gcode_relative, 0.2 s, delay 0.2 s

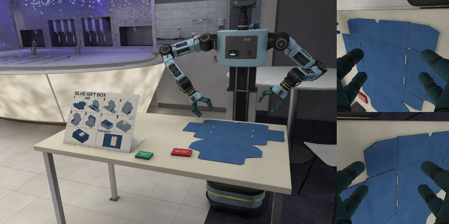R 326 -180 73, 0 60 -80, 1 80 60, 71, tips 19 -44 129, 19 44 128, -19 44 129, -19 -44 129. L 332 181 143, -1 -61 -79, 1 79 -61, 73, tips 19 44 129, 19 -46 131, -19 -46 131, -19 46 131. Base. Camera 1901 187 612, -88 -35 -32, -35 94 -4

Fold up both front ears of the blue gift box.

T1 G91 G1 X0.0 Y0.0 Z0.0 A0.0 B0.0 C0.0 S45.1
T1 M100 (thumb) -0.1 -5.6 6.0
T1 M100 (index) 0.0 6.2 6.3
T1 M100 (middle) 0.0 6.7 7.5
T1 M100 (ring) 0.0 -6.7 7.5
T2 G91 G1 X0.4 Y1.4 Z-5.1 A0.0 B0.0 C0.0 S37.7
T2 M100 (thumb) 0.0 0.5 0.2
T2 M100 (index) 0.0 2.5 -2.5
T2 M100 (middle) 0.0 2.5 -2.5
T2 M100 (ring) 0.0 -3.2 -2.9
